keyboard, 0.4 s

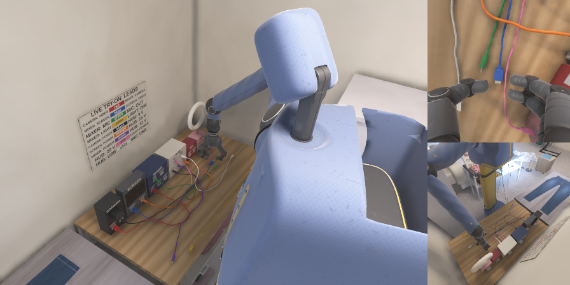R 41 1201 1393, 1 100 4, -96 0 29, 36, tips 0 -30 159, 15 29 160, -15 29 160. Base. Camera 1234, 3 61 79, 100 -4 0

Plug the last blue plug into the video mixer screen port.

> d14 f11 w31 x11 thumb 0 5 0 index 0 -6 1 middle 0 -7 0
